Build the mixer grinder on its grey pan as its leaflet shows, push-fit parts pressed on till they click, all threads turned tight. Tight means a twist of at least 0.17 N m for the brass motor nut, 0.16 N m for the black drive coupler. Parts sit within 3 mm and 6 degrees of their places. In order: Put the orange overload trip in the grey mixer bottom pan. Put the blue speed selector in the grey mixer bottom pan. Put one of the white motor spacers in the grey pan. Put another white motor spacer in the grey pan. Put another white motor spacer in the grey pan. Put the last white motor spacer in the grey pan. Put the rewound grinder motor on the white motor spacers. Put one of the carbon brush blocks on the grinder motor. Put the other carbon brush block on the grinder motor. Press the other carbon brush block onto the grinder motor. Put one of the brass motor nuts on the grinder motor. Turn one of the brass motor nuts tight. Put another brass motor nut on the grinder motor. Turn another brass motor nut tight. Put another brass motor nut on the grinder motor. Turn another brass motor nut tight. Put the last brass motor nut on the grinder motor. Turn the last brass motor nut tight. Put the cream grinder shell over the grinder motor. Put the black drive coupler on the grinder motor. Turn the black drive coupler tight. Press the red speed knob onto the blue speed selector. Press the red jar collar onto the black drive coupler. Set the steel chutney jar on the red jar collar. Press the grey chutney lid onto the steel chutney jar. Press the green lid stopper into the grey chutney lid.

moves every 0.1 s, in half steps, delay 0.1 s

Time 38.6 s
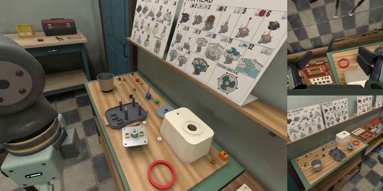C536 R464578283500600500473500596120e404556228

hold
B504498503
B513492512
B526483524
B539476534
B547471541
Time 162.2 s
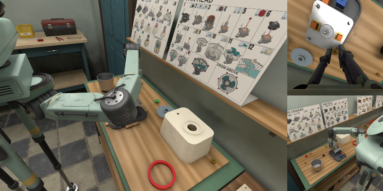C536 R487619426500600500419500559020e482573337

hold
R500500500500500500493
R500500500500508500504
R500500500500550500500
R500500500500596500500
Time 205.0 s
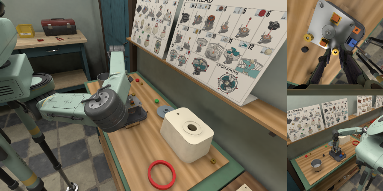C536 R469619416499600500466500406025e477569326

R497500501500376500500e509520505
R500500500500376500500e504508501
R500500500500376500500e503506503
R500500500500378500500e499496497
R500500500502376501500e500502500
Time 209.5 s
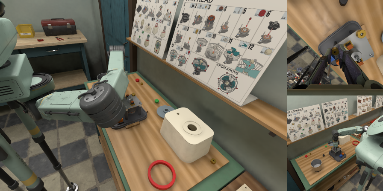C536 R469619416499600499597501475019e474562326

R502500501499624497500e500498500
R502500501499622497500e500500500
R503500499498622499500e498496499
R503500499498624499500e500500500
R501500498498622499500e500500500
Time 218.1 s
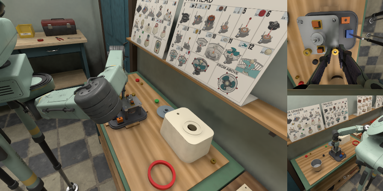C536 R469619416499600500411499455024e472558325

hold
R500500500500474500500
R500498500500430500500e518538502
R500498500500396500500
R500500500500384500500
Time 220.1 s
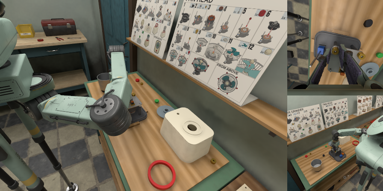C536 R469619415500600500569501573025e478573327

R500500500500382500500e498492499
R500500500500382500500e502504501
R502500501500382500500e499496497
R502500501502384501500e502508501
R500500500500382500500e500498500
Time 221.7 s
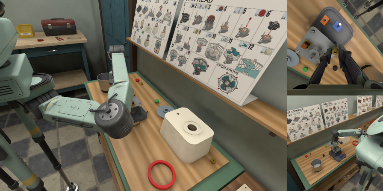C536 R469619416500600500405500531020e480578328

hold
hold
R500500500500526500500
R500500500500570500500
R500500500500604500500e482452490
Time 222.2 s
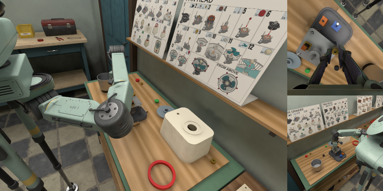C536 R469619416499600500410500543019e480577328

R500500500498616499500
R500500500498616499500
R502500501498618499500
R502500501498616499500e484460497
R502500501498616499500e490476499
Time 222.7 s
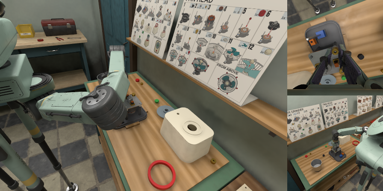C536 R469619416499600499491500600019e475565326

R502500501498616499500e500500500
R502500501499618497500e500498500
R502500501499618497500e504504501
R502500501498614499500e502502501
R502500501498616499500e500500500
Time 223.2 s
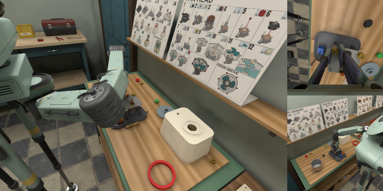C536 R469619416499600500582501558019e474562326

R502500501498618499500e502504501
R502500501498618499500e498494499
R502500501498618499500e500496500
R502500501499616497500e496490499
R502500501499618497500e502504501
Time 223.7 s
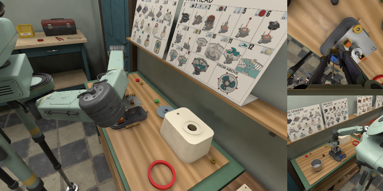C536 R469619416499600499590501457019e474562326

R500500500499618497500e500498500
R500500500498616499500e502502501
R500500500498616499500e502502501
R500500500498618499500e499498502
R500500500498616499500e502502501
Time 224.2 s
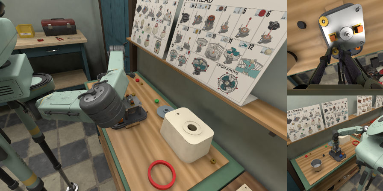C536 R469619416499600500498500400020e474562326

R500500500498618499500e498496499
R501500498498592499500e500498500
R500500500500548500500
R500500500
hold
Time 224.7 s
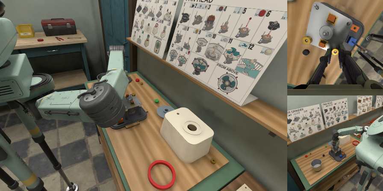C536 R469619416499600500439499421019e474562326

R500500500500502500500
hold
hold
R500500500500500500512
hold
hold
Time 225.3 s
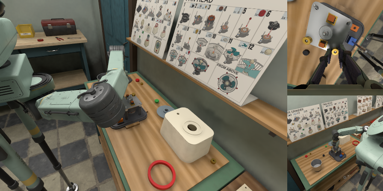C536 R469619416499600500439499421026e474562326

hold
hold
hold
R500492500
R500476500
R504472520501494498500
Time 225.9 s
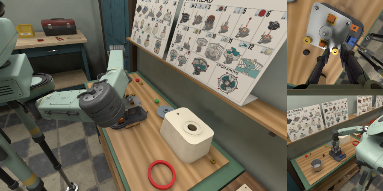C536 R469618416499600499439499421032e474562326

R512480556501482496500
R522496591502470492500
R533510611504460489500
R538522621504452487500
R541530624504448487500e533528609
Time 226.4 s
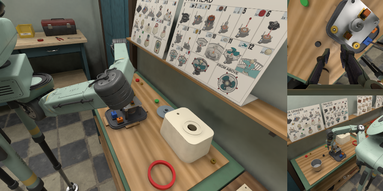C536 R474616435505600502459504409032e479560341

R543534624505446485500
R545536625503444482500
R546538621502446480500
R547540619502448480500
R548542622500448479500
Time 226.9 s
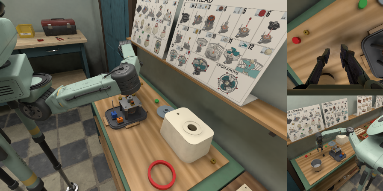C536 R485625467516598508508507401032e485566370

R545542617498450480500
R541540609497456482500
R539538598498462485500
R528530572500474487500
R513518531502488492500
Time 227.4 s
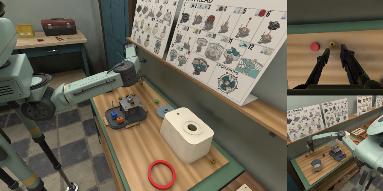C536 R495636497526596513547500412032e480575398

R504508508503496497500
hold
hold
hold
hold
R508516502
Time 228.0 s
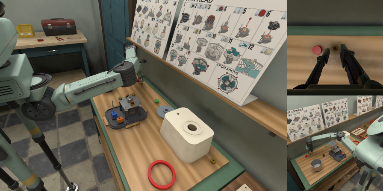C536 R496637498527595515549500413032e480576398

R513532504
R515538507
R513532506
R505518504
hold
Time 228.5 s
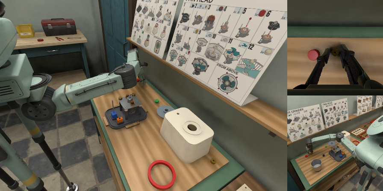C536 R499644499527595515549500413032e480580400

hold
R500500500500502500480
hold
hold
hold
hold
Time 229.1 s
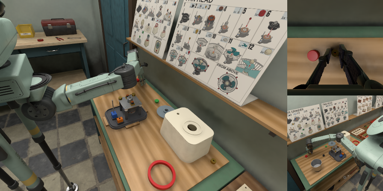C536 R499644499527595515548500412022e480580400

hold
hold
hold
R498492499
R493478496
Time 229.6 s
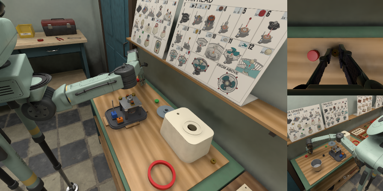C536 R499644499527595515548500412021e480580400

R490466478497488501500
R490458451491466503500
R497458424486446506500
R499458403483430507500
R502458387482418509500
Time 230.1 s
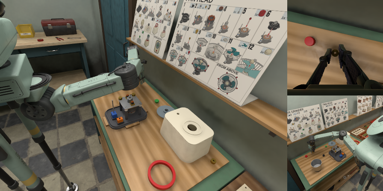C536 R497635487521597515570496429021e483575391

R501460383484412510500
R502460379486408510500
R501462377488406511500e505514397
R503460371492402512500
R501464375498404514500
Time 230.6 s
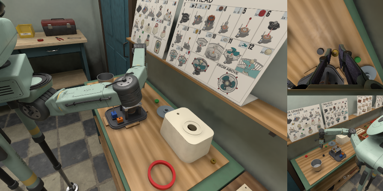C536 R498624456502599513600497503021e487574362

R501464375502404515500
R499466374504404514500
R499468376508408513500e474494414
R497472382510412514500e465470416
R495476394513422512500e463464425
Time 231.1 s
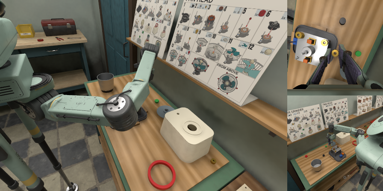C536 R498615424481598510565504576021e483578337

R494482410513432510500e465468439
R497494436510454507500e473474460
R499504470505478506500
R500508492
R500506500
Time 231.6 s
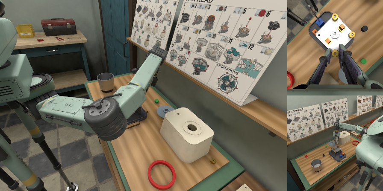C536 R498613408470595509527500596021e476572323

hold
hold
hold
R500508500
R500514500
R500516500
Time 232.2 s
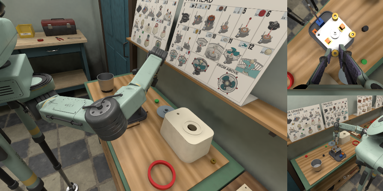C536 R497614408470595508527500596021e476572323

R500516500
R500518500
R500518500
R500512500
R500504500501500498500
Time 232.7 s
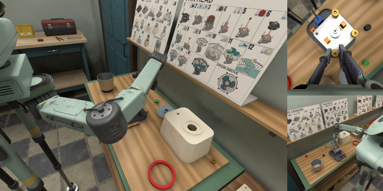C536 R497618407470595508527500596021e477575322

hold
hold
R500504500500500500510
R500504500500500500507
hold
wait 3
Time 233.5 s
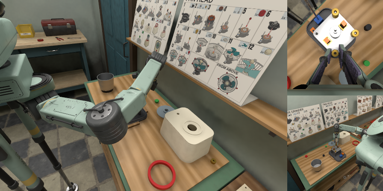C536 R497618407470595508527500596021e477575322

R500502500
hold
R500492500
R500480500
R500474500504482495500
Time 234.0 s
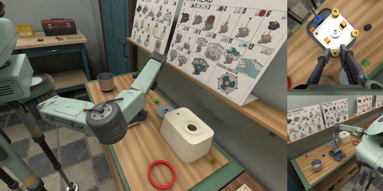C536 R497618407470595508527500596028e476575322

R500478500509452484500e499494502
R500488500513424477500e494478500
R500494500515410473500e493482496
R500498500511404472500
R500502500506402473500
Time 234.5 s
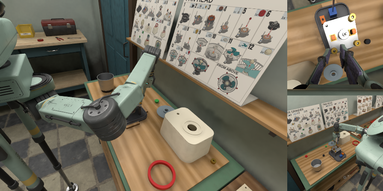C536 R497614407486599504462491592028e476572322

R502508501503406476500
R502510501500412479500
R500514500498432485500
R498518499498466493500
R500518500
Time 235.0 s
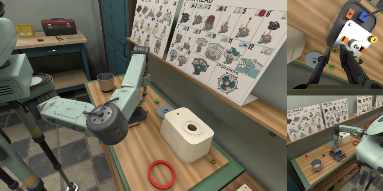C536 R497616407500600500414500550028e477576322

R500512500
R500506500
hold
hold
R500500500500500500483
hold
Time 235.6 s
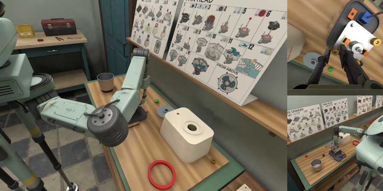C536 R497619407500600500413500550028e477578322

hold
hold
hold
hold
R500500500500508500500
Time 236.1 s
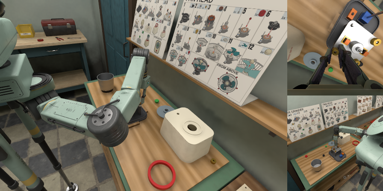C536 R497619407500600500413500550019e477578322

R500500500500550500500e494480498
R500500500500594500500
R500500500500618500500
R500500500500624500500
R500500500500624500500
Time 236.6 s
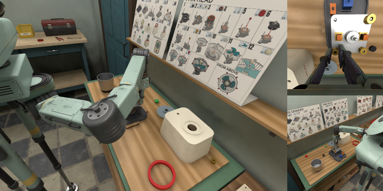C536 R497619407500600500463500593019e475573321

R502500501500622500500
R502500501500622500500
R502500501500624500500
R502500501500622500500e494484500
R502500501500624500500e498496499
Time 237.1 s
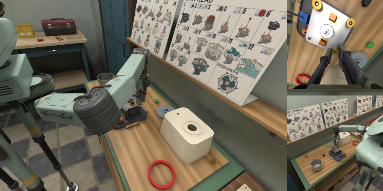C536 R497619407500600500567500574019e472563321

R502500501500624500500e502504501
R502500501501624498500e497492501
R502500501500624500500e502502501
R502500501500624500500e499496502
R502500501500622500500e502506501
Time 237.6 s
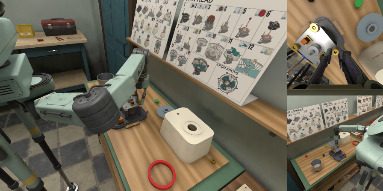C536 R497619407500600500596500473019e472562321

R503500499500624500500e499498502
R503500499500624500500e504508501
R503500499500624500500e500498500
R503500499500624500500e504508501
R503500499500624500500e497496501
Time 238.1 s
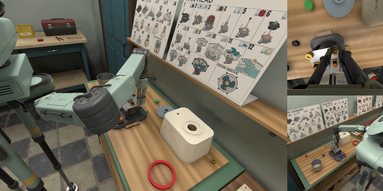C536 R497619408500600500518500402019e472562321

R503500499500624500500e500502500
R501500498500624500500e498496499
R501500498500622500500e502504501
R501500498500614500500e502504501
R501500498500574500500
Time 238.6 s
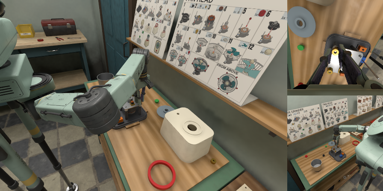C536 R497619408500600500414500449019e472563321

R501500498500528500500
hold
hold
R500500500500498500510
R500500500500498500505
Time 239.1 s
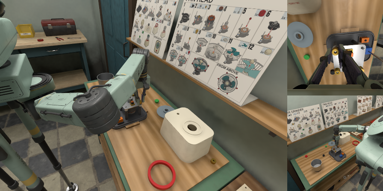C536 R497619408500600500408500460019e472562321

hold
R500500500
R500500500500492500500
R500500500500450500500
R502500501500406500500
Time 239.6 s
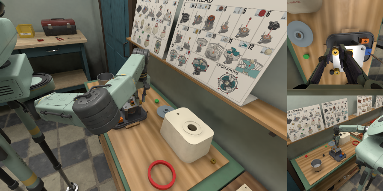C536 R498619407500600500411500454024e472562321

R502500501498384499500
R499500502498378499500
R499500502500378500500e514540502
R500500500500376500500e508526500
R501500498500376500500e502506501
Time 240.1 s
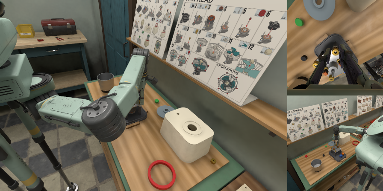C536 R498619408500600500507500400024e475572321

R498500499500374500500
R498500499500376500500e498496499
R500500500500378500500
R500498500498376499500e500496500
R500500500500378500500e498494499
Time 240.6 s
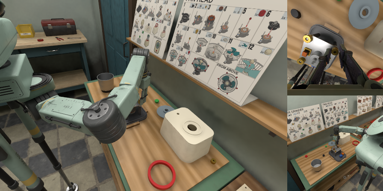C536 R497619408500600500588500453024e475573321

R500500500500376500500
R501500498500378500500e497496497
R500500500500374500500
R501500498500376500500e500502500
R500502500500378500500e498496499
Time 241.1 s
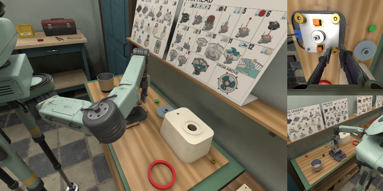C536 R497619407500600500574500568024e476573321

R501500498500378500500
R500500500500378500500e500498500
R502500501500378500500e500498500
R500498500498378499500e499492502
R500500500500378500500e498494499
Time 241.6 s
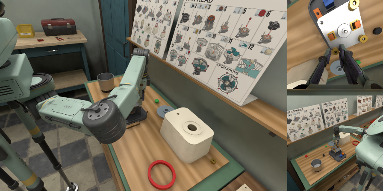C536 R498619407500600500473500596024e475573321

R500500500500376500500
R500500500500382500500
R499502502500426500500
hold
hold
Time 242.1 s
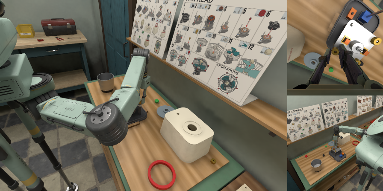C536 R498619408500600500413500549024e477576322

hold
R500500500500500500490
hold
hold
hold
hold
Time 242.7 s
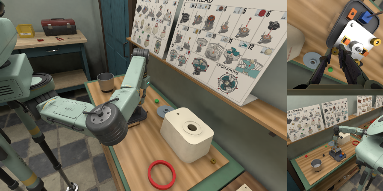C536 R497619408500600500413500549020e477576322

R501498498500500500493
R501500498500526500504
R500500500500574500500
R500500500500610500500e488460498
R500500500500622500500
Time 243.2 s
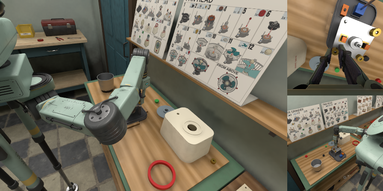C536 R497619407500600500443500582020e475572321

R500498500500624500500
R500498500500624500500
R500498500500622500500
R500500500500622500500e492478504
R502500501500622500500e496490501
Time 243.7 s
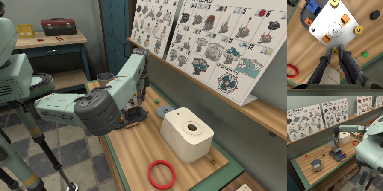C536 R497619407500600500540500592020e472564321

R502500501500622500500e502502501
R502500501500626500500e500500500
R502498501500626500500e502504501
R502498501500622500500e500500500
R502500501500624500500e500498500
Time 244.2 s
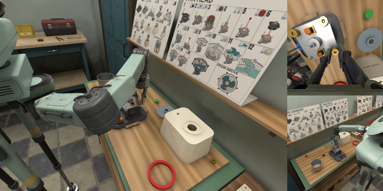C536 R497619407500600500600500505020e472563321

R502500501501622498500e500498500
R502500501500624500500e500500500
R502500501500624500500e500502500
R502500501500622500500e500500500
R502500501501624498500e502504501
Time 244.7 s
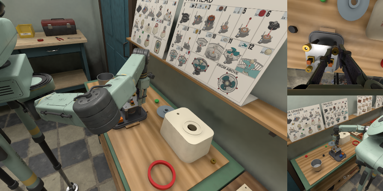C536 R497619407500600500539500408020e472563321

R502500501501624498500e497492501
R502500501500624500500e500500500
R502500501500626500500e498496499
R502500501500622500500e502506501
R502500501500624500500e497494501
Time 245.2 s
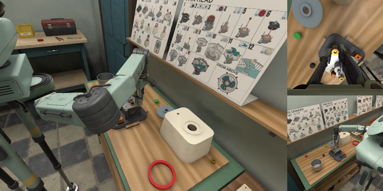C536 R497619407500600500444500417020e472562321

R502500501500598500500
R502500501500548500500
hold
hold
R502498501500498500510
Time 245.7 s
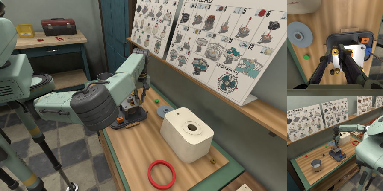C536 R497619407500600500408500460020e471560321

R502498501500498500505
R500500500
R498502499500500500500
R500500500500492500500
R502500501500450500500
